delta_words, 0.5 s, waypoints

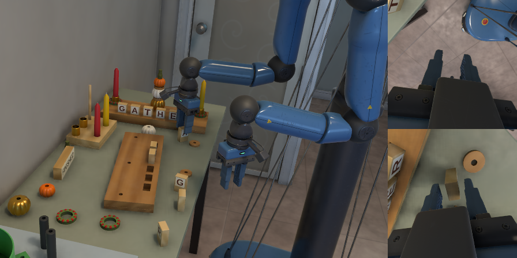R 45 747 1458, 0 100 0, 57 0 -82, 40. L 180 702 1063, -1 100 0, 88 0 48, 33. Base. Camera 803, 5 46 89, 99 -11 0

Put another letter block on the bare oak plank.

R down 7 near 1 tipaway 0 close 27 L right 0 cw 1
